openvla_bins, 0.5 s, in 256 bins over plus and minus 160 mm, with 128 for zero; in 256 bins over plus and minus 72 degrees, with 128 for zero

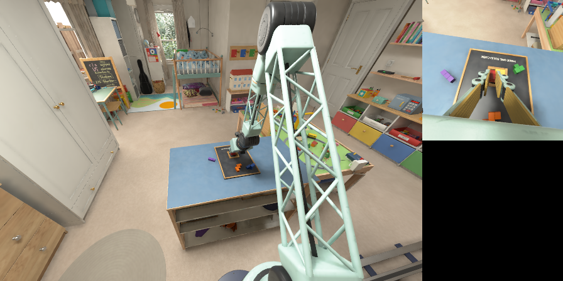R 167 77 1087, -11 25 96, 98 -12 15, 17. Camera 816, 0 -79 -62

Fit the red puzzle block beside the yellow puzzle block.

128 135 134 128 128 128 0
